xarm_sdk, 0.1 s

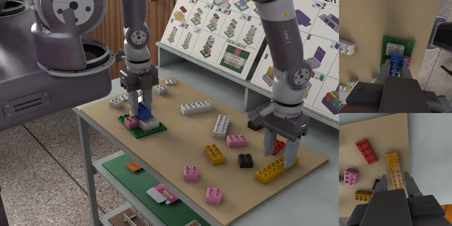R 479 -334 55, 0 1 -100, 2 -100 -1, 48. L 350 55 61, 0 0 -100, -99 13 0, 30. Base. Camera -222 -811 639, 53 68 -50, 79 -62 -1
right.set_servo_cartesian([478.7, -334.0, 55.3, -179.7, -0.1, 1.2])
right.set_gripper_position(438)
left.set_servo_cartesian([350.4, 55.1, 61.4, -179.8, 0.0, -97.4])
left.set_gripper_position(276)
base.move(0.0, 0.0, 0.0)

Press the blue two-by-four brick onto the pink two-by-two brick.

right.set_servo_cartesian([478.8, -333.9, 55.3, -179.7, -0.1, 1.2])
left.set_servo_cartesian([350.6, 54.2, 56.7, -179.8, 0.0, -97.4])
left.set_gripper_position(187)
base.move(-0.1, 0.1, 0.0)
